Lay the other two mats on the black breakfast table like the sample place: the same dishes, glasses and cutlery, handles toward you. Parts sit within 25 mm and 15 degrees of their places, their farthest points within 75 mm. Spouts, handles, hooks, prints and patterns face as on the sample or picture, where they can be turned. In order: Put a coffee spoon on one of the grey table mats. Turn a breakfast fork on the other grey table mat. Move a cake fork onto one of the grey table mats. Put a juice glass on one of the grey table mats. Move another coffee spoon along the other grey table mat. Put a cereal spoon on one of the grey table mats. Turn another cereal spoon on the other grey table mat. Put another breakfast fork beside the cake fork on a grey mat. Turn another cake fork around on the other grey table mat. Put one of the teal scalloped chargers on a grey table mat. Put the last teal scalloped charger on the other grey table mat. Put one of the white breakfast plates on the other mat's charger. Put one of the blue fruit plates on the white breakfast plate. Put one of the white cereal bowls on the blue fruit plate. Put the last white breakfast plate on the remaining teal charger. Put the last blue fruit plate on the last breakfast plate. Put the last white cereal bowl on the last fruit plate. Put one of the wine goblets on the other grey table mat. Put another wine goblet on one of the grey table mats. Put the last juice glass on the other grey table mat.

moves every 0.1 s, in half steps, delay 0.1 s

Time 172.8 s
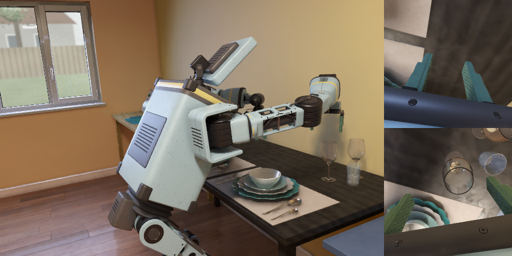C511 R651582581500600500583500444110e606547519 L594607651504599490590500544046e520544684

hold
R496524501 B500500500
R499558498
R502588496
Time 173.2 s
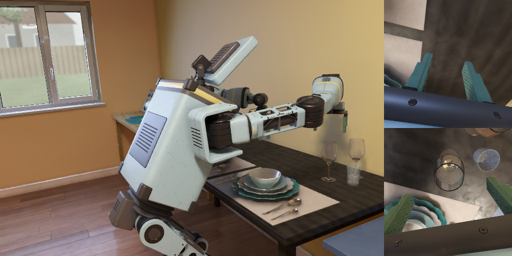C511 R650584580500600500582500443110e607548519 L594606651505599490590500543046e520544684

R500598500
R498586501
R500568500
R502550499
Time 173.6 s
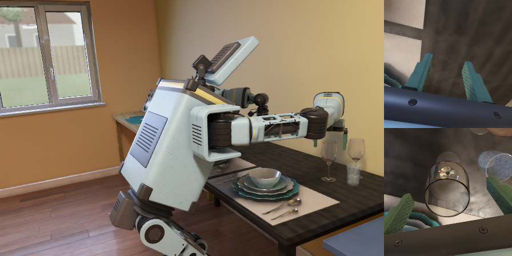C511 R651603579500600500582500443110e608558516 L595607651505599490590500543046e521544684

R500534500
R500516500
hold
hold
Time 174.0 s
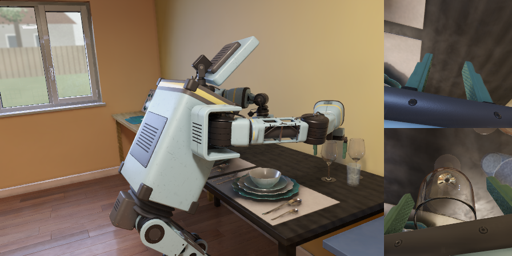C511 R651611579500600500582500443110e607562515 L595607651505599490590500543046e521544684

R500500500500500500460
R500500500500500500460
R498500501500500500460
R498500501500500500468
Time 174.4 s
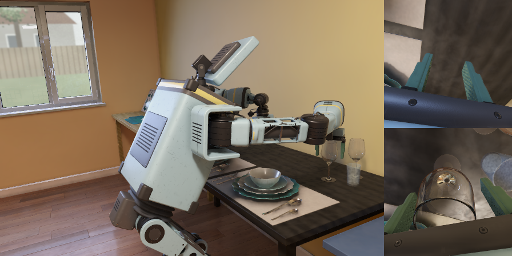C511 R651611579500600500582500443086e607562515 L595607651505599490590500543046e521544684

hold
hold
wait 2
R500482500 L501490512501514502540
R495462503500498500500 L502478523501532502540
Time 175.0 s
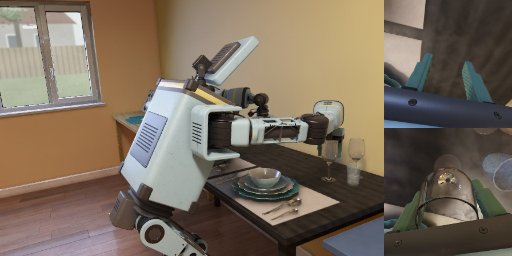C511 R651611579500600500582500443070e607562515 L595607651505599490590500543046e521544684

R473446514500492500500 L504468534503548501540
R448444527500486500500 L505462545504558499540
R423458539500480500500 L505456550504562499500
R404476547500474500500 L505456550504564499500
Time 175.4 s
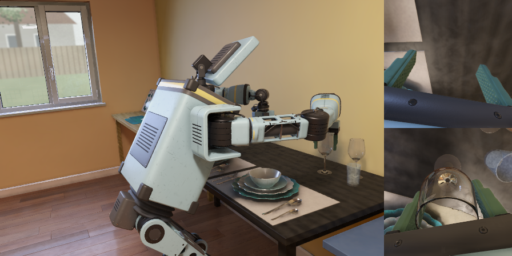C511 R645601582500600500585500448070e608558515 L596600658501600491599500511099e521543684

R398486549501472502500 L507458549504564499500
R404486547499474503500 L506462547504560499500
R423488539498480501500 L503470537503550501500
R443490530500484500500 L504476527502536499500
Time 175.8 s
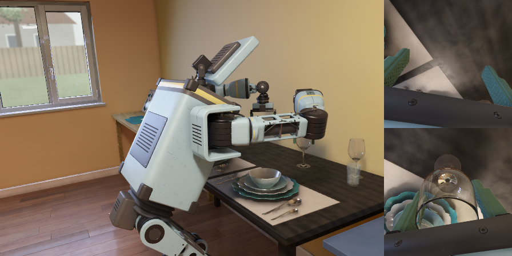C511 R621597593500600500595499468070e607557520 L597590670497600494592500460110e522540682

R469496514 L503486515502520499500
hold
hold
hold
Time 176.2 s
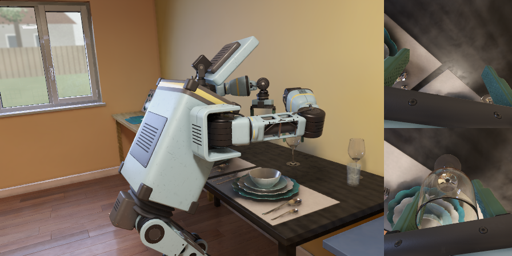C511 R616596596500600500596500472070e607557521 L598587672497600495586500448110e523539682

hold
hold
B501500497
B503498488
B505496476
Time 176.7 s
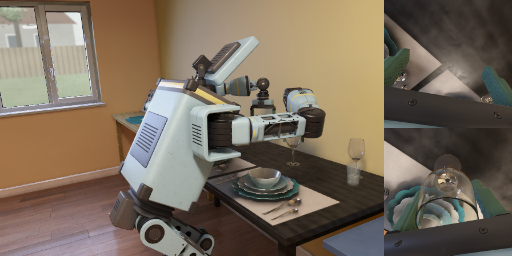C511 R616596596500600500596500472070e607557520 L598587672497600495586500448110e523539682

B508495463
B510493452
B512492443
B513491435
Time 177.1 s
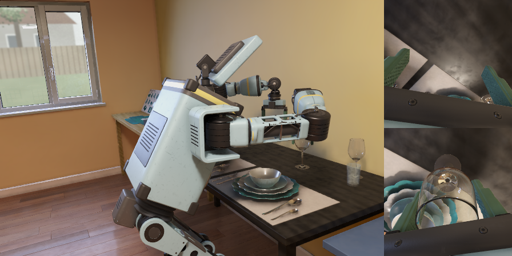C511 R623596581500600500593499462070e606557507 L614588659496600496580500440110e540539676

B514490430
B515489427
B516489426
B515489426
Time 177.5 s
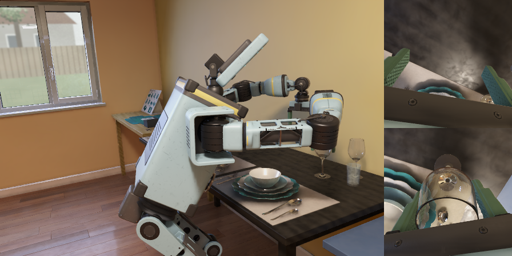C511 R633596549500600500582500443070e601557480 L640588627495600497565501424110e572539659

B514490430
B513491436
B512492444
B510494454
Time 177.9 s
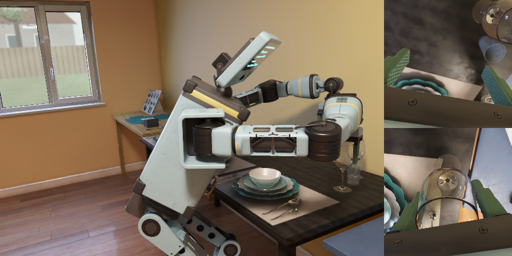C511 R636596514500600500568500427070e590557454 L660588589495600498547501412110e600539635

B507495465
B505497478
B502499490
R499498503
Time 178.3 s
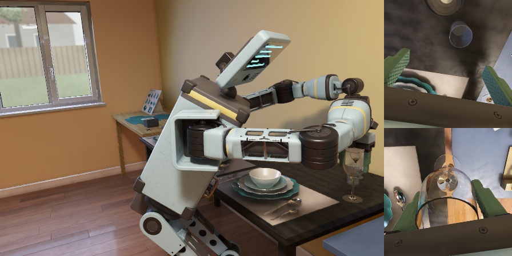C511 R635596496500600500560500420070e582557442 L667588568494600499537501407110e613539621

hold
hold
hold
hold
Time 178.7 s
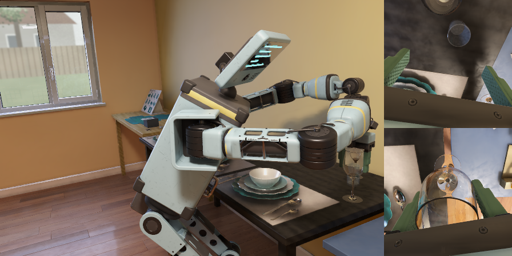C511 R635596496500600500560500420070e582557442 L667588568495600498537500407110e613539621

hold
hold
R490500517500496500500 L507500507500514500500
R480500538500490500500 L517500515501532497500
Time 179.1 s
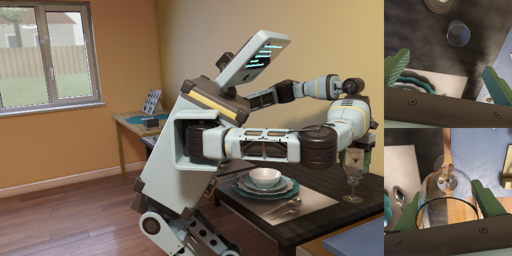C511 R635596496500600500560500420070e582557442 L667588568495600498536500407110e613539621

R471498557500484500500e508486519 L528500522499548496500
R465498568501482502500e512476524 L534500528499558496500
R460498576501480502500 L537500528501564497500
R457500578500478500500 L538502530501566497500
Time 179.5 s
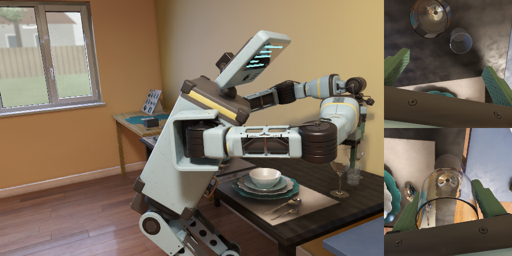C511 R628596509500600500569500428070e584555446 L673588573496600500498500400110e614540619

R460496576502478499500 L538498527499564496500
R465500568500482500500 L533502526499560496500
R473500555500486500500 L526500521499550496500
R478498542500488500500 L520500515498536497500
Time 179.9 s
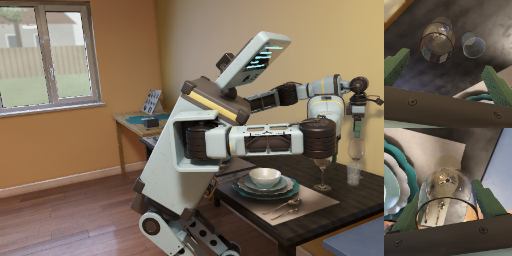C511 R619596525500600500579500439070e587554455 L681588579499600500453500412110e615542616

R486498522 L513500508499520498500
hold
hold
hold
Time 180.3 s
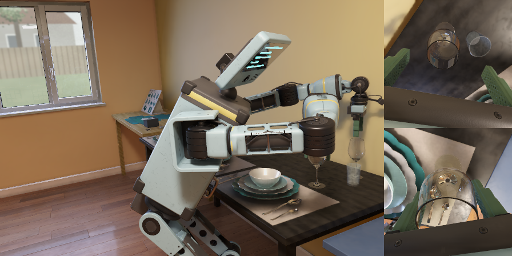C511 R617596529500600500582500442070e588554458 L683588580500600500442500419110e615543615

R505522504501498502500 L501522509500498500500
R508544504 L500548514500496500500
R507552503500498500500 L502574513
R504548502 L501582504
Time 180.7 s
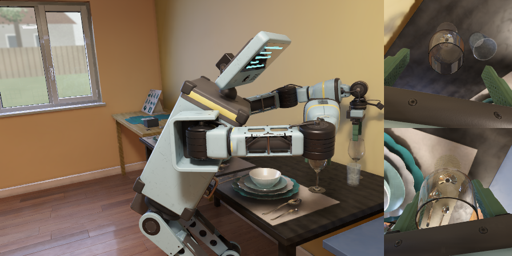C511 R618602530499600500582501443070e588557459 L683595582500600500443500418110e615545617

R500536500 L500574500e500528507
R500526500 L500558500
R500518500 L500542500
R500516500 L500532500
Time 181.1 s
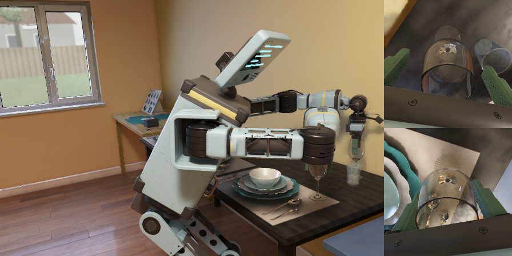C511 R618610530500600500582500443070e588562459 L683611583500600500443500417110e615553619

R500506500 L500514500
L500504500
hold
R500502500500500500523 L502500499502500499460
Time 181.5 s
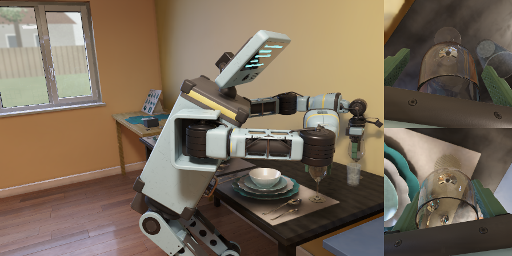C511 R618611530500600500582500443070e588562458 L683613583500600500444500417110e615554619

L500500500502500499460
L500500500500500500461
hold
R500500500
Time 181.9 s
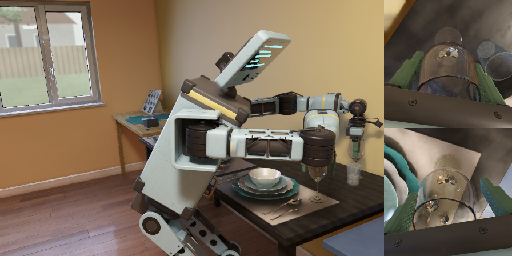C511 R618611530500600500582500443093e588562458 L684613583500600500444500417070e615554619

hold
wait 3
R500478500 L500482500
R500450500 L495464503498502501500
R500418500 L479450519498508501500
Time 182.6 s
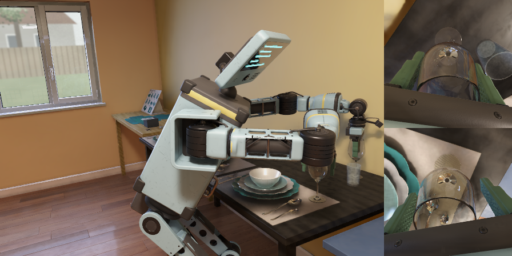C511 R618609530500600500582500443093e588561458 L684612583500600500444500417070e615553619

R502402492500500500497 L457450540500518500500
R512408458500508500500e489434474 L436460554500528500500
R522432416500518500500e478440444 L418474557498534501500
R530460389500522500500 L407482528498540501500
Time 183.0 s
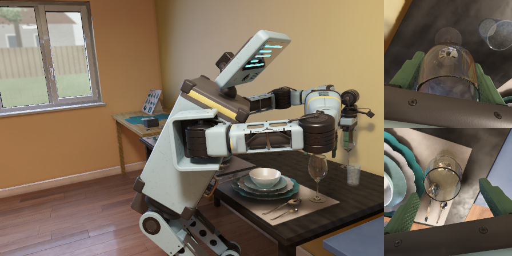C511 R619590526500600500581500441090e587550456 L675602590500600500433500426070e610548633

R532482378501524502500 L405486490501544502500
R533488375500526500500 L418486455501542502500
R532492378498526501500 L432490433501536502500e501490494
R528494400498520501500 L450492432501528502500e511486478
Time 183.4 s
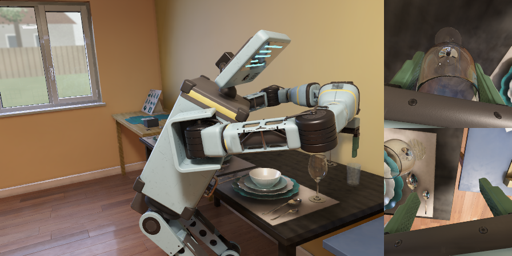C511 R627584497500600501567500426090e578546437 L654598588500600500412500452070e604546646

R520496427500514500500 L470494446498518501500
R511498463499508498500 L485498471498508501500
R503498491
L500500500
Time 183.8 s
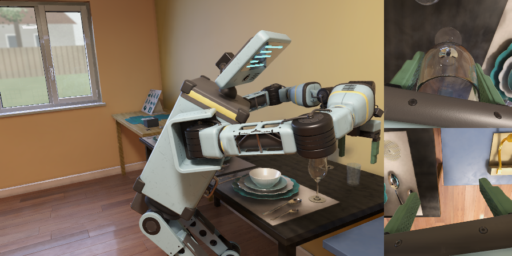C511 R631583484500600501560501420090e576546432 L648597578500600500407500463070e605545643

L500500500500500500500
B500500501
B500501507
R500500500 B499503518
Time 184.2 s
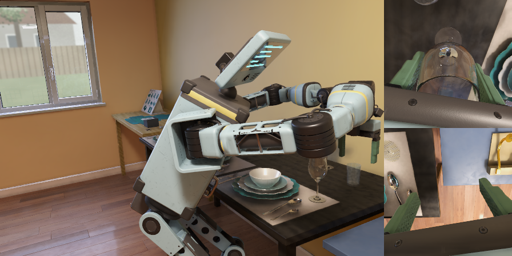C511 R631583484500600500560500420090e576546432 L648597578500600500407500463070e605545643

B497505530
B496507542
B496509553
B496511562
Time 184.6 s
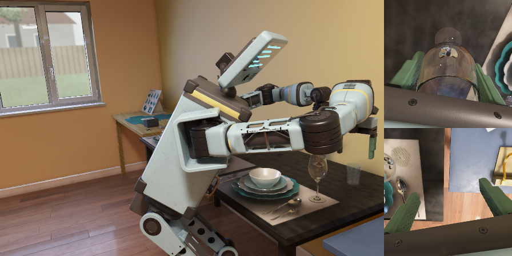C511 R636583501500600500568500427090e589546446 L642597596500600500412500453070e591545659

B495512568
B494512572
B494512574
B494512574
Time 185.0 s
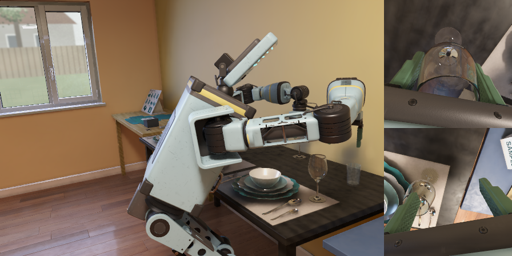C511 R641583531500600500580500440090e602546466 L630597626500600499422499438070e570545676

B494512572
B495511568
B495510562
B496509553
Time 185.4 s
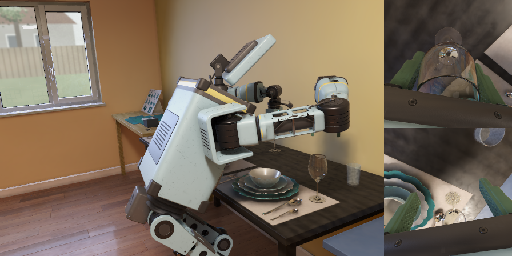C511 R639583568500600500592500460090e616546495 L607597658500600499437500422070e538545693

B497507543
B498505532
B499503519
hold
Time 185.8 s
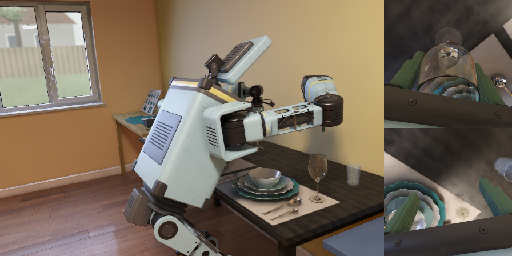C511 R633583590500600500596500473090e621546515 L589597675500600499449500414070e516545700

hold
L502498499
hold
hold
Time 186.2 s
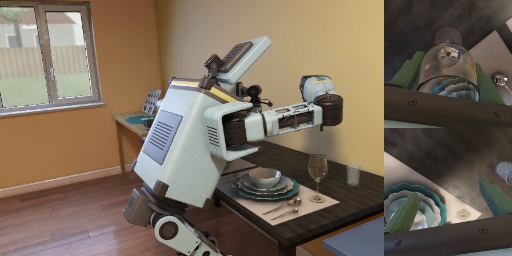C511 R633583591500600500596500474090e621546516 L588597676500600500450500414070e515545700

hold
hold
R503502498 L498500497500502500500
R520514486500504500500 L486500487500508500500
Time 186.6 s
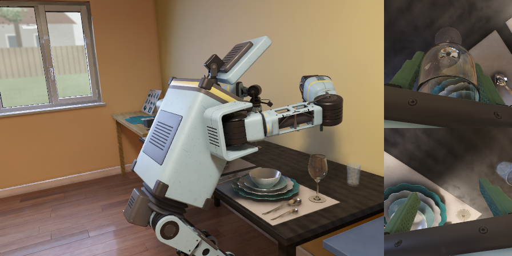C511 R633583591500600500597500474090e621546516 L588597676500600500450500414070e515545700

R540530470500510500500 L473500475500518500500
R563544454500516500500 L457500459500528500500
R579554442500520500500 L446498447500534500500
R586560438500522500500 L440498442500538500500
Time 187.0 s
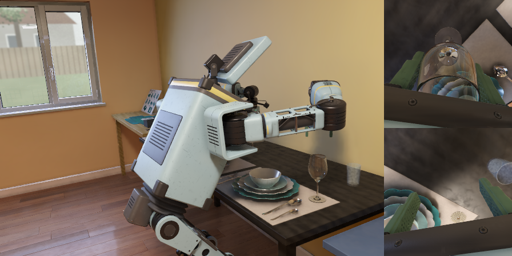C511 R646592582500600500593500463090e622551509 L579597667500600500434500425070e510545702

R586562438500520500500 L437500441500540500500
R584560439499520498500 L440502445501538502500e483494504
R579556442499520498500 L445500448499534503500e490494502
R566546452499516498500 L456500458498528501500e493494500
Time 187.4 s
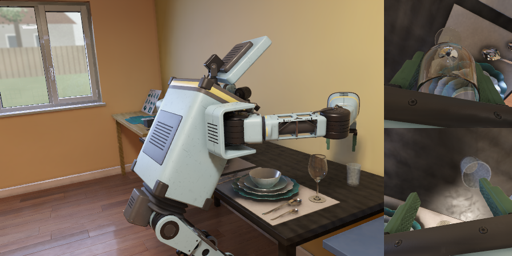C511 R664605569500600500586500449090e622557505 L566597655500600500415500447070e506545703

R548534464500512500500 L468502468500522500500
R525516483 L483500483
R508504497
R501500502499500498500 L500498500498500501500
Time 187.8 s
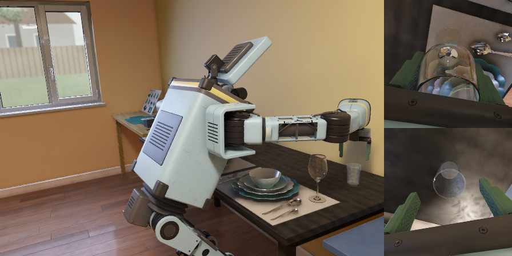C511 R671610564499600500583501445090e622559504 L562597650500600500410500456070e505544704

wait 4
L500500500
hold
hold
R499518496502502499500 L503522498
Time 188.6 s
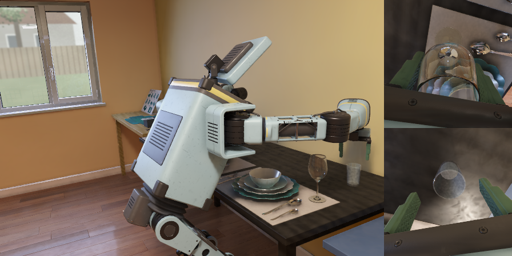C511 R671610564500600500583500445090e622559505 L562597650500600500410500456070e505544704

R497540492 L505542497500502500500
R498558494 L505548497
R501564497 L502544499
R500558500 L500536500
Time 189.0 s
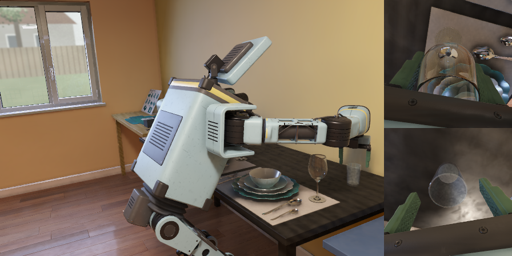C511 R671619563500600500583500444090e621563503 L563606650500600500410500457070e507548704

R500546500 L500526500
R500532500 L500518500
R500524500 L500512500
R500514500 L500506500
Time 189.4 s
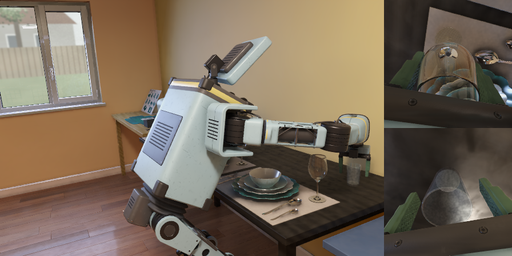C511 R671629563500600500583500444090e621568503 L562611650500600500410500457070e507551704

hold
hold
R500498500500502500460 L500500500502500499523
R500498500500502500460
R500500500500500500463
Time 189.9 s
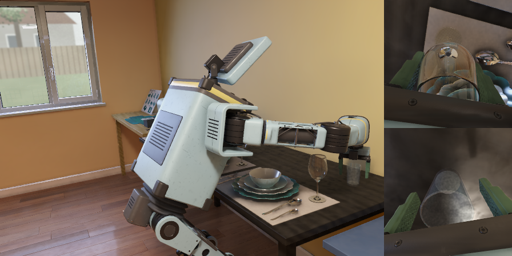C511 R671630563500600500582500443086e621568504 L563612650500600500410500457074e507552704

hold
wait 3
R500500500500500500491
hold
hold
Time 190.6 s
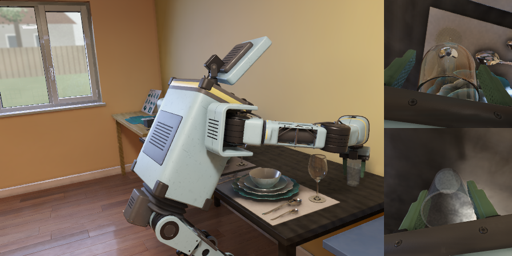C511 R671630563500600500582500443056e621568503 L563612650500600500410501457093e507552704

R498480501 L500492500498500501500
R492460503500496500500 L500484500
R471448518500486500500 L500478500
R442450533500472500500e502474492 L499476498
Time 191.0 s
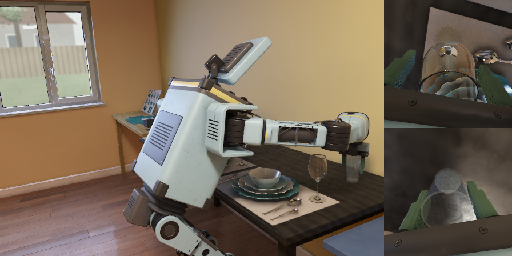C511 R669624564500600500584500446056e621567503 L563609650500600500410500457093e507551704

R418464547500460500500e501480494 L497470499
R404484555501454502500e501492502 L498464501
R397494559499450503500 L500458500
R396494560500450500500 L500450500
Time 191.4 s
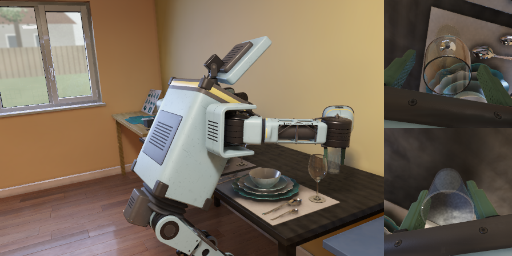C511 R651618574500600501597500474056e621563502 L562602650500600500410500457093e507548704

R396494557500450500500 L498446501e497468495
R396494557500450500500 L495446503
R397492559500450500500 L482452510
R396490560500450500500e499492554 L469460514
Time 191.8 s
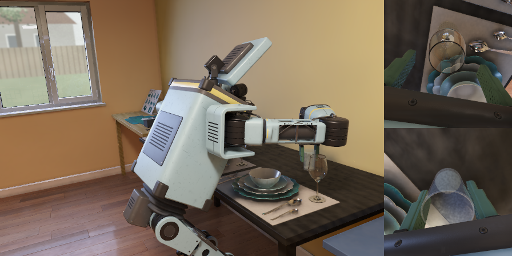C511 R628617587501600500599499513056e622564508 L562590650500600500410500456093e505542703

R396494560499450503500e496494561 L460476520
R397494559501450502500e494496568 L460488520
R396496557500450500500 L464494518
R399492558500450500500 L469494514
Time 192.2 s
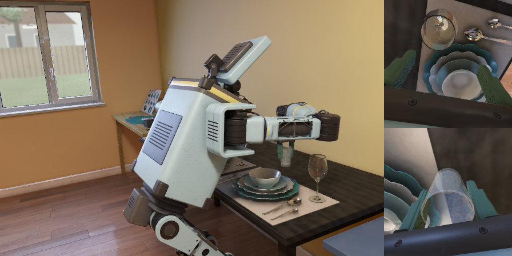C511 R605615600500600500587500549056e621563521 L553586654500600500410500456093e496541705

R401492557500450500500 L475496513
R406494553500454500500 L481496511
R423496544500462500500 L487498506
R444496532500474500500
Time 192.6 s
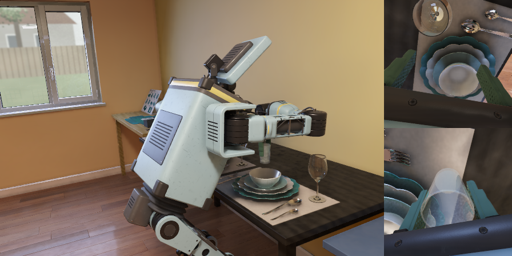C511 R582614613500600500561500579056e615562543 L548585657500600500410500456093e489542706

R470496516501486502500
hold
R500500500
hold
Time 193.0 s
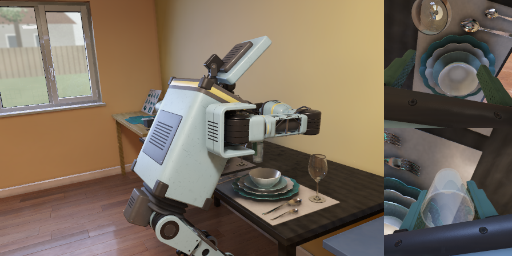C511 R578614615499600500556500583056e614562546 L548585657500600500410500457093e489542706

R501504502
R506522501
R508542502
R506550501
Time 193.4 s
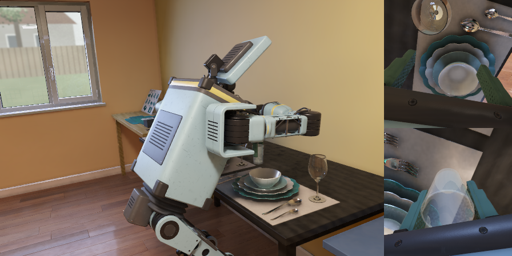C511 R579619615499600500556500583056e614565545 L548585657500600500410500456093e489542706

R503548501501502497500
R503536501
R500526500500500500500
R500518500
